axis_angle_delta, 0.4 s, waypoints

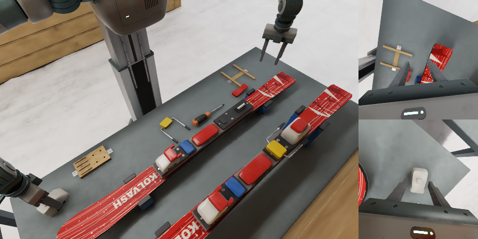R 372 -644 46, 0 0 -100, -90 -44 0, 69. L 452 473 145, 0 0 -100, 89 46 0, 60. Base. Camera 833 -361 801, -48 33 -81, 62 78 -4

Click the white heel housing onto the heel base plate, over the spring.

right position: -0.1 0.0 -2.9; rotation: -0.20 -0.98 -0.05 0.4
left position: 0.0 0.0 0.0
base: 0.0 0.0 0.0
